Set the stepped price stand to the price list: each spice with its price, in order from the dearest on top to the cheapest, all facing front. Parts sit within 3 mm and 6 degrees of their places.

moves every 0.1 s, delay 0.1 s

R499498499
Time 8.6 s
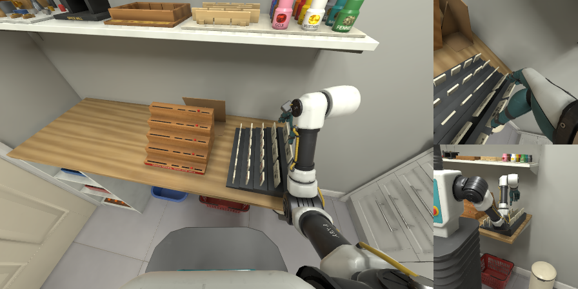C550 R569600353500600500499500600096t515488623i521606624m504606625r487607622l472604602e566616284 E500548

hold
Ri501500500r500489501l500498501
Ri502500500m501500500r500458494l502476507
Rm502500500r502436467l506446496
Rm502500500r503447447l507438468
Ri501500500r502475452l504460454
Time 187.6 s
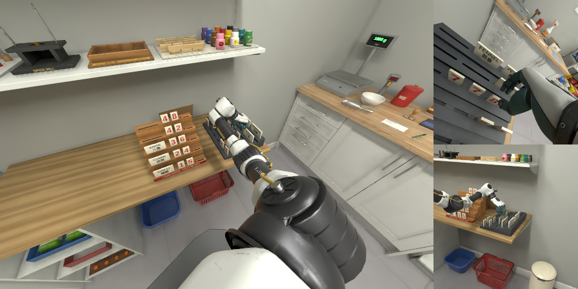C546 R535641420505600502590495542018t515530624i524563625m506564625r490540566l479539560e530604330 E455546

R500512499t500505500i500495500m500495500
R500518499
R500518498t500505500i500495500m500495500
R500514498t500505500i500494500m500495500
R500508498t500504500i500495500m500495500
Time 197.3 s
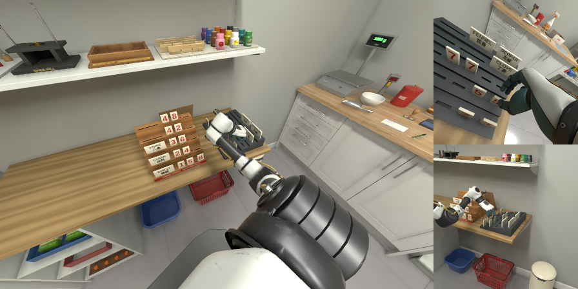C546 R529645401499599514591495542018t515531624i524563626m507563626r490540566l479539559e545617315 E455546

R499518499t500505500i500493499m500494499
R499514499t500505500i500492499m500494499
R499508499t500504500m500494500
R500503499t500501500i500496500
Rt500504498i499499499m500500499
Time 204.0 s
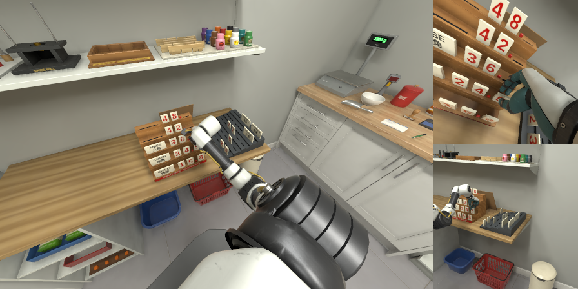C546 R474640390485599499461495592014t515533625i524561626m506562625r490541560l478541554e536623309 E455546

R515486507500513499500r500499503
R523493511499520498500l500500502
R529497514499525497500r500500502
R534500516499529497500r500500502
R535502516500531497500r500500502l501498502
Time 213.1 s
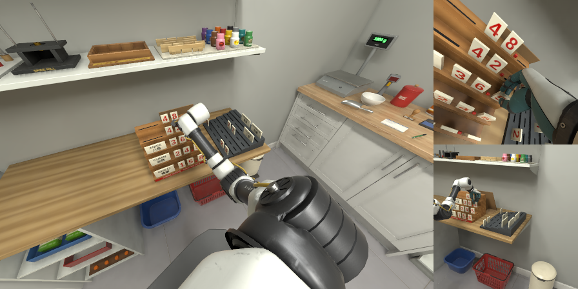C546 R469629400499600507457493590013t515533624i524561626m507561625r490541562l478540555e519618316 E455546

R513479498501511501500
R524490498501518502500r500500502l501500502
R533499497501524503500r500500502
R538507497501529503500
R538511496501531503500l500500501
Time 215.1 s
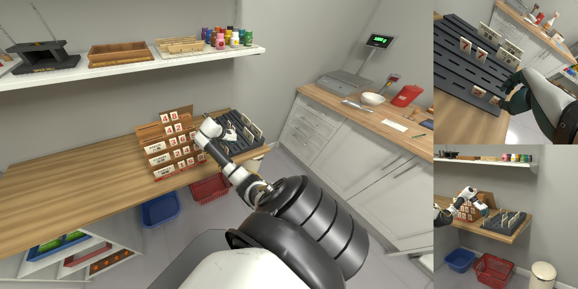C546 R516646395499599515591495542018t515531624i524563626m507563625r490540566l478539559e534622310 E455546

hold
R500498499
R499500499
R499506499
R499513499t500505500i500494500m500496500
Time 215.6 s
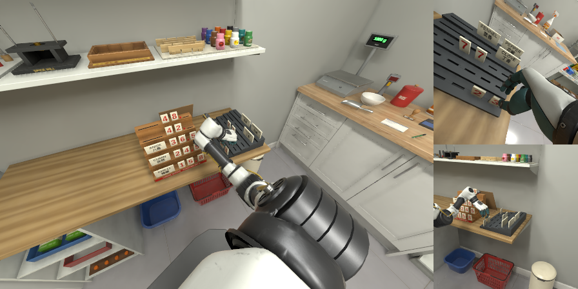C546 R516647395499599515591495542018t515531624i524563626m507563625r490540566l478539559e534622310 E455546

R500517499
R500518499t500505500i500494500m500496500
R500514499t500505500i500494500m500495500
R500509499t500505500i500494500
Rt500505500i500494499m500495500
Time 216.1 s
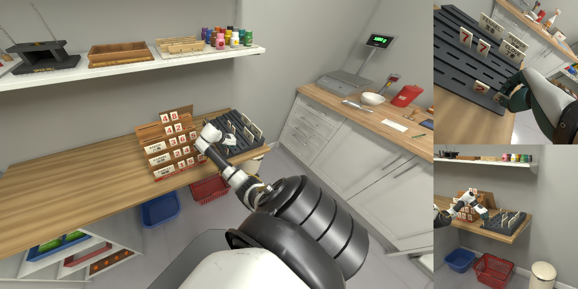C546 R516655395499599515591495542007t515536625i524556626m507558625r490540566l478539559e533624308 E455546

Rt500500499i499498499m500495500
Rt500502499i499498499m499500500
R500498499t501509498i499495499m499499499r500500499
R499494499t502514496i499493498m499498498r500500497l501500498
R499489499t502516495i498492497m500495497
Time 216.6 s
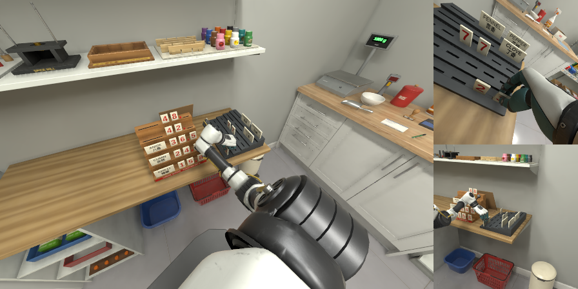C546 R516656395499599515591495542004t514537625i524554626m506555625r490540566l478539559e533624308 E455546

R499480499500498500500t501514495i497491496r500500497l501500497
R498474500500495500500i497491497r500500497
R494470501500489500500l500500498
R490469503500483500500t502513496r500500497l500500498
R482465506500476500500
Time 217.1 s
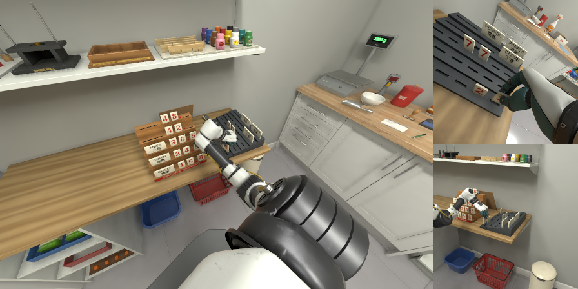C546 R515647396498599514587495548002t514538625i524554626m506556625r490540562l479540556e535623310 E455546

R474463509500471500500m499494497r500500497l500501498
R468462511500469500500
R464463511500468500500r500501497l500501498
R462463511500467500500
R461466510500467500500
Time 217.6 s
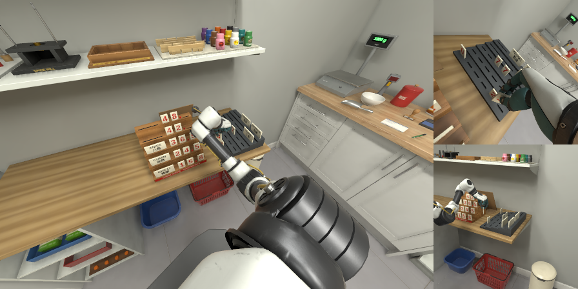C546 R502630400492599511555495583002t514538625i524553626m506556625r490540558l478541553e534619315 E455546

R461469510500467500500r500501499l500501499
R460472510500467501500
R459478510500467501500
R459485510501468501500r499502499l500500499
R460491509501470501500
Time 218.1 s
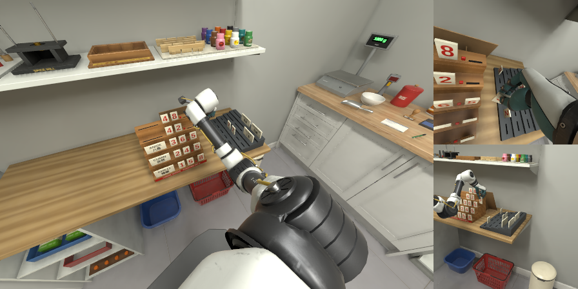C546 R480615406487599504496496600002t514538625i524553626m506556625r490542556l478542551e524611324 E455546

R463494508501472501500
R470497507500477501500
R477500505500483501500
R485503503500490501500
R491504501500495500500
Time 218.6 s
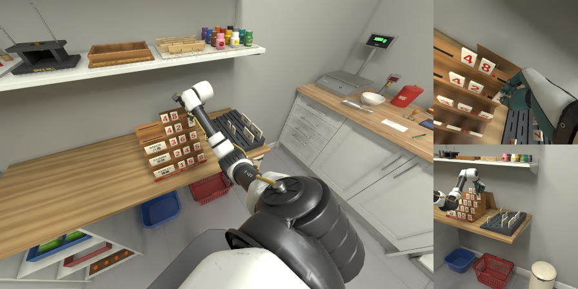C546 R465614410485599498457495590002t514538625i524553626m506556625r490543556l478542551e516606328 E455546

hold
R499500499
hold
hold
R500498498
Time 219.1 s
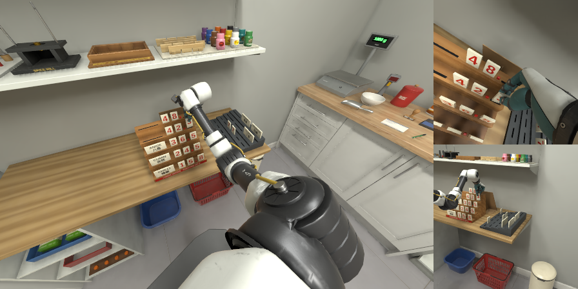C546 R463616411485599498455495589002t514538625i524553626m506556625r490543556l478542551e515606328 E455546

R500498498500504501500
R500499497498510503500
R500499497498510503500
R500499498499506501500
hold
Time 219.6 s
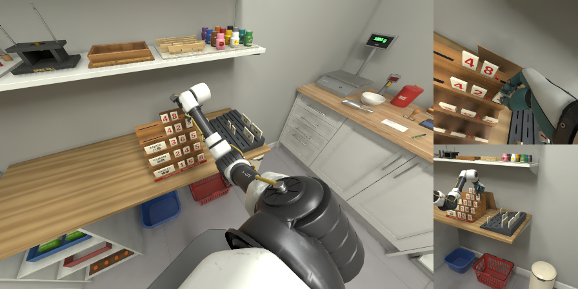C546 R463616411482598498465496593002t514538625i524553626m506556625r490543556l478542551e515606327 E455546

hold
hold
R500499498
R500501498
R500502498
R500503498
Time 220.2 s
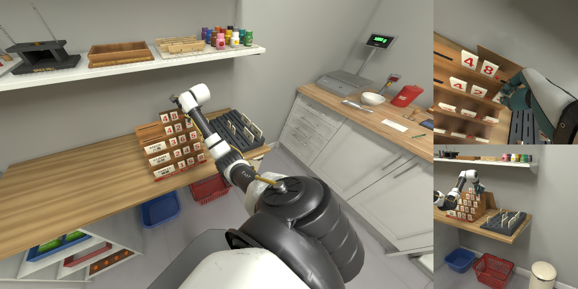C546 R463617411483598498465496594002t514538625i524553626m506556625r490543556l478542551e514607326 E455546

R500503499
R500504499
R500504498
R500504498
R500502498
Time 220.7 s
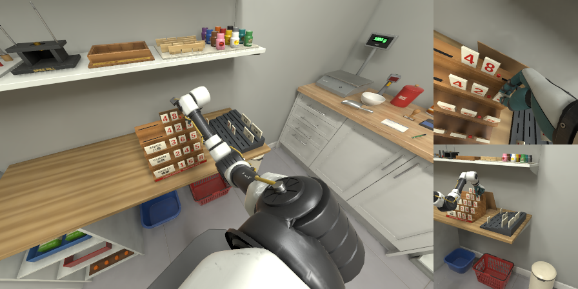C546 R463620411483598498465496594002t514538625i524553626m506556625r490543556l478542551e515608325 E455546

hold
hold
Rt502511496i499494497m500495498
Rt501504499i500498499m500498499
Rt500499500i500501500m500501500
Rt500497500i500503500m500503500
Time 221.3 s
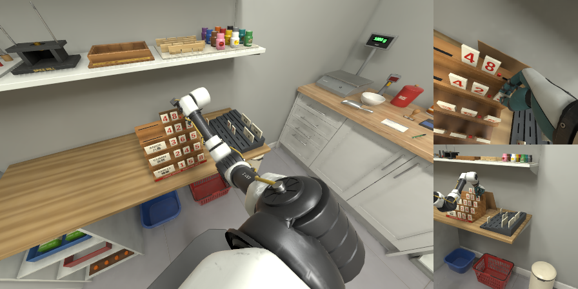C546 R463620411483598498465496594003t514537625i524554626m506556625r490543556l478542551e515608325 E455546

Rt500495500i499505500m500505500
Rt501494499i500510499m500507500r500499502l500499501
Rt501497499i500506499m500503500r500498506l501498506
Rt501499500i500503500r500498504l501499504
Rm501501501r500499507l501499503
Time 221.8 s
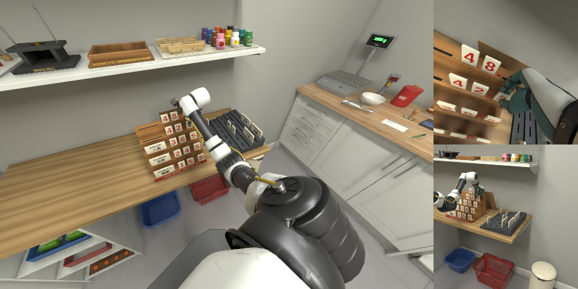C546 R463620411483598498465496594015t514532624i524562625m506561625r490541559l478540554e515608325 E455546

Ri500499500r500499505l501499503
R500497498t500501500r500499505
R500494498r500500502
R500490498r500500501l500500502
R501482498500501500500
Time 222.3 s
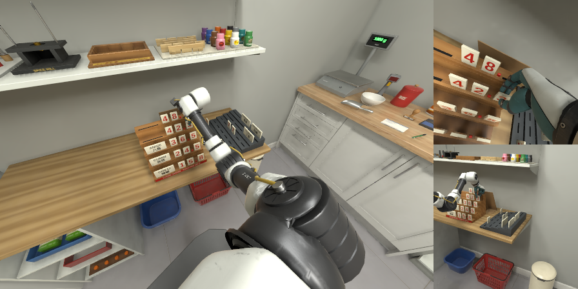C546 R463620411483598498465496594014t515532625i524561625m507561625r490540565l479539558e515608325 E455546

R502476498500502500500t500498500i500502500m500502500
R508478498500506499500
R515485498499511499500
R525495498499518498500
R532504498499523497500
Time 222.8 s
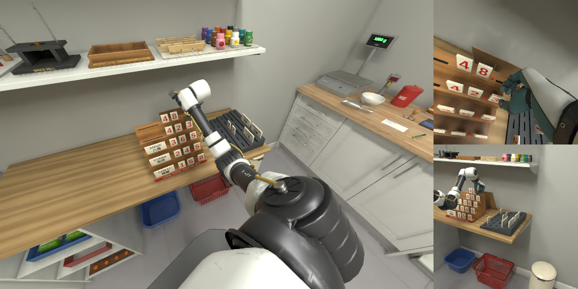C546 R468611411483599499476497597018t514531625i524563625m507563625r490540566l478539559e516606327 E455546

R538511497499528497500
R540515495499531497500
R539519493499532496500
R536522493499532496500
R533526494499532496500
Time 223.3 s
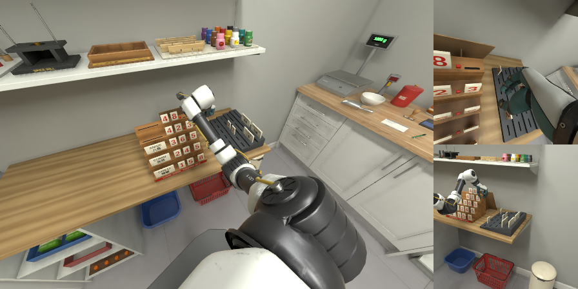C546 R485618410488599504520499598018t514531625i524563625m507563625r490540566l478539559e521611323 E455546

R531528495499532495500
R530530496498532495500
R529530498498531495500
R528529500498530496500
R525527501498528496500
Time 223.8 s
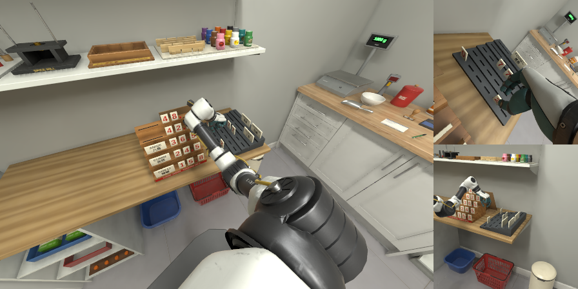C546 R501633408498600505568498573018t514530625i524563625m507563625r490540566l478539559e520614321 E455546

R518523501499524497500
R512521499499518497500
R506515499500511498500
R503511499500505499500
R501505499
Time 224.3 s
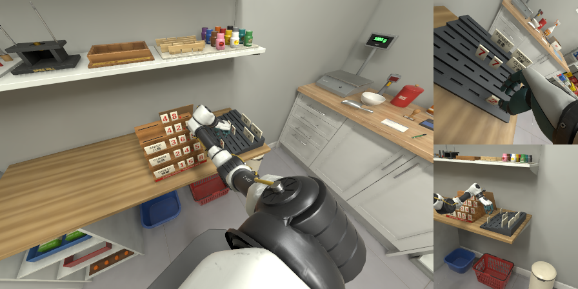C546 R510645409505600502590495544018t514530625i524563625m507563625r490540566l478539559e516611323 E455546

hold
R500498498500500500500
hold
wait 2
R499505499
R499512499t501506500i500495500m500495500
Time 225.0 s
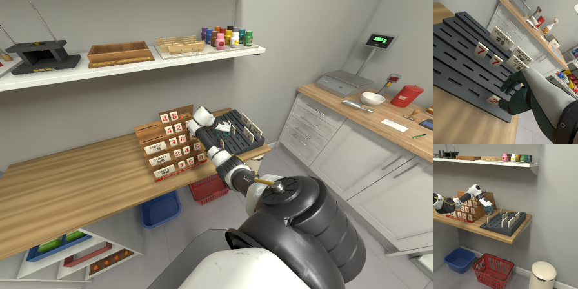C546 R510647409505600502591495542018t514530625i524563625m507563625r490540566l478539559e515611323 E455546

R500518498
R500518498t500506500i500495500m500495500
R500515498t500505500i500495500m500494500
R500508499t500505500i500495500m500495500
Rt500505500i500495500m500494500
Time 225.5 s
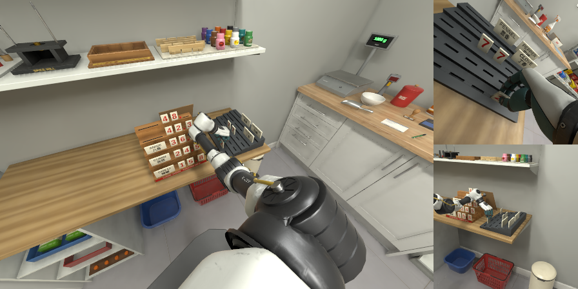C546 R510655409505600502591495542005t515537625i524557626m507556626r490540566l478539559e514612322 E455546

Rt500503499i499499499m499498499
R500499498t501508497i499498499m499497498r500500499
Rt501513495i498496498m499496497r500500497l501501498
R500495499t501513495i499494498m500495497
R500489499m500494497r500500497l501501497
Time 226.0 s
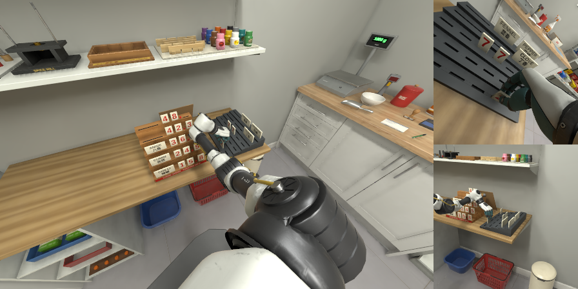C546 R510656409505600502591495542002t515539624i524556626m506555626r490540564l479540558e514612322 E455546

R500480499501498500500t501511496r500500497
R500474498501495500500l500500498
R499470498500489500500r500500497l500500498
R496468499500483500500
R488464501500477500500r500501497l500501498
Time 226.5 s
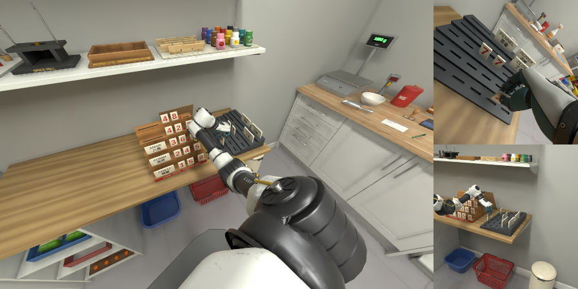C546 R509646409504600503586495551002t515539624i524555625m507555625r490540560l479540555e517613321 E455546

R481460503500472500500
R475457505499469501500r500501497l500501498
R471456506499467501500
R469454507500467501500
R468454509501467500500r500501499l500501499
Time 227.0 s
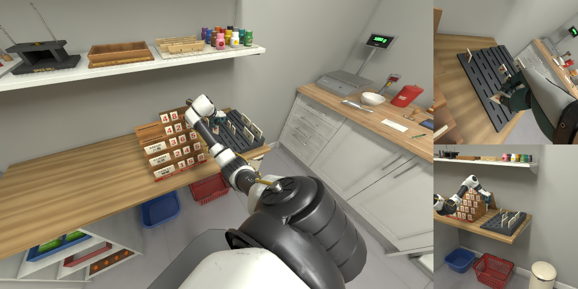C546 R498626412502600503550496587002t515539624i524555625m507555625r490541557l478541552e520612323 E455546

R466455510501467500500
R462457511501467500500
R457464511500467500500
R453472510500467500500
R452480508501469501500
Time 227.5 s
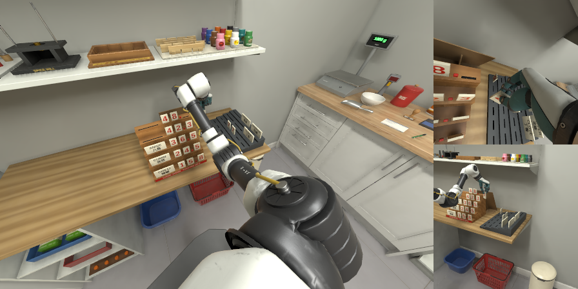C546 R479607418500600504496496600002t515539624i524555625m507555625r490542556l478542551e512602329 E455546

R455486506501472501500
R462493504501477500500
R471497502501483500500
R481502501500491500500
R489504500500496501500
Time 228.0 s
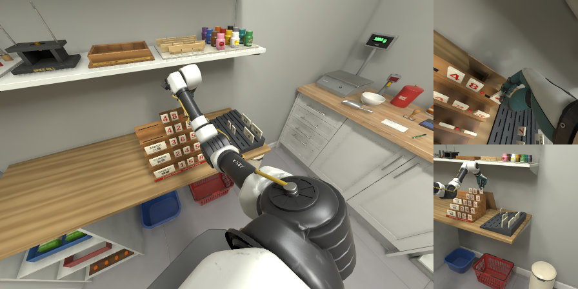C546 R460602421498600505457495590002t515539624i524555625m507555625r490542556l478542551e502592332 E455546

R495503499
hold
hold
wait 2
R500499497501499500500
R500500496
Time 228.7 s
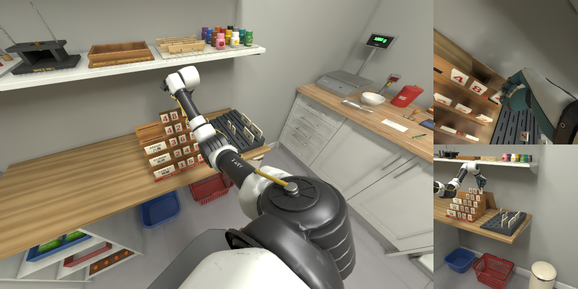C546 R458604421497600505455495589002t515539624i524555625m507555625r490542556l478542551e500591332 E455546

R500501497501499501500
R500501498
R501502498
R500503498
R500504498
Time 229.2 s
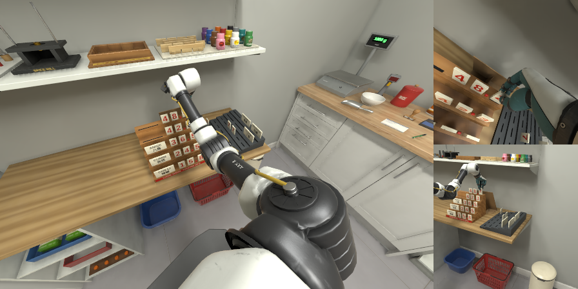C546 R458605421496600506454493588002t515539624i524555625m507555625r490542556l478542551e501593331 E455546

R500504498
R500504498
R500504499
R500503499
R500501498
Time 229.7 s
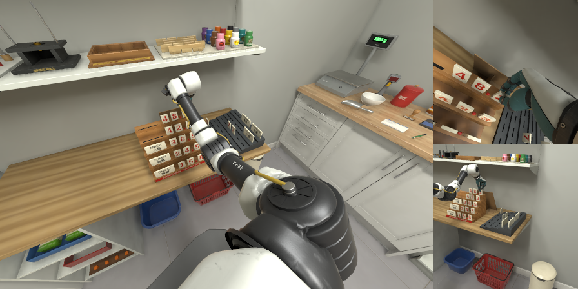C546 R458609421496600506454493589002t515539624i524555625m507555625r490542556l478542551e502595331 E455546

hold
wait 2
Rt501508497i499496498m499496498r500501500
Rt500502500i500499500m500499500r500501500
Rt500499500i500502500m500501500r500499500
Rt500497500i500504500m500504500r500499500
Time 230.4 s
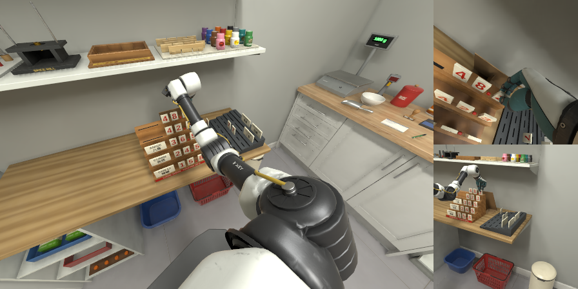C546 R458609421496600506454493589003t515538624i524555625m506555625r490543556l478542551e502595331 E455546

Rt500496500i500505500m500505500
Rt500496500
Rr500499502l500499501
Rr500499506l501498505
Rl500499503
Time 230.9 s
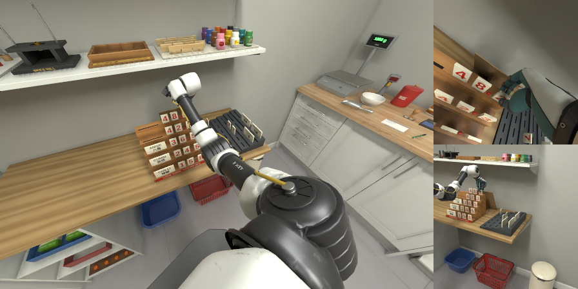C546 R458609421496600506454493589013t515533625i524561626m507561626r490541557l478542551e502595331 E455546

Rl501498505
R501496497r500500502l500499504
R501492497r500500502
R501487498l500500502
R501481499r500500502l501500501
